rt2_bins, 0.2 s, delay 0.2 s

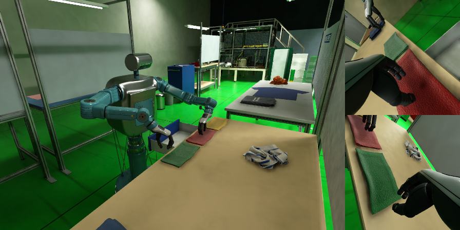R 555 -264 912, 0 0 -100, 82 58 0, 23, tips 15 27 124, 21 66 125, 4 66 125. L 579 153 846, 0 0 -100, -6 100 0, 49, tips 15 -15 124, 21 -79 125, 4 -79 126. Base. Camera 1155 -978 1435, -57 75 -34, 81 59 -3

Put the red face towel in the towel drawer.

0 128 128 128 128 128 128 193 128 128 128 128 128 128 128 128 128 128 128 127 128 128 128 124 128 128 128 128 128 128 128 128 128 128 128 128
